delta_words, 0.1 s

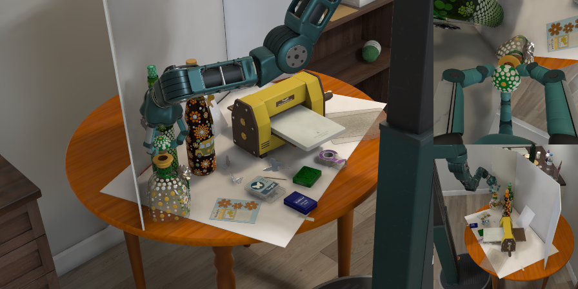R -204 864 1413, -13 97 21, 50 25 -83, 39, tips 0 -29 151, 23 13 150, -25 14 151. Camera 1074, -4 53 85, 100 8 0

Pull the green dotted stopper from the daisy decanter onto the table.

R right 22 up 2 near 7 tipnear 2 cw 1 tipright 2 close 15t500523490i474485486m527484486
